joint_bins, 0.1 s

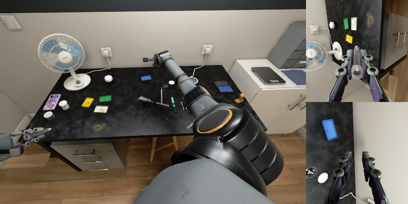R joints 33 45 53 27 -39 -69, 656 -683 978, 69 -44 -57, 38 -44 81, 22. L joints 27 -3 96 38 -92 53, 605 47 1019, 37 -66 -65, -47 47 -75, 14. Torso joints 749. Camera 108 -61 1481, 45 -50 -74, -74 -67 0

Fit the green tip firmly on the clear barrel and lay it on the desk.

115 133 138 138 117 137 53 128 128 128 128 128 128 20 128
